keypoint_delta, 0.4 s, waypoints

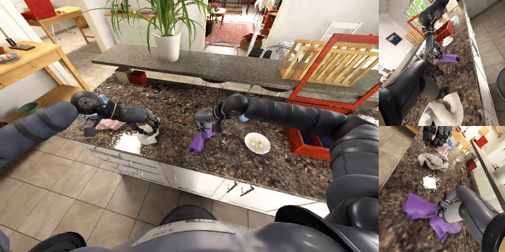R 55 475 352, -1 100 1, -84 -1 54, 0, tips 17 38 124, 23 51 126, 8 48 126, -12 44 119, -28 49 109. L -165 423 307, 24 97 5, -95 25 -17, 25, tips 15 -27 125, 21 -67 126, 4 -67 126, -12 -68 122, -27 -69 109. Base. Head -6 52. Camera 546, 0 78 62, 100 0 0

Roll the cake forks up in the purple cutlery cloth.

R500513501504500496496500501t502533484i495478489m497490494r500501501l500500500 L500499500500501500500501501t500500500i500499500m499500500r500500500l500500500 B500500500 E502500
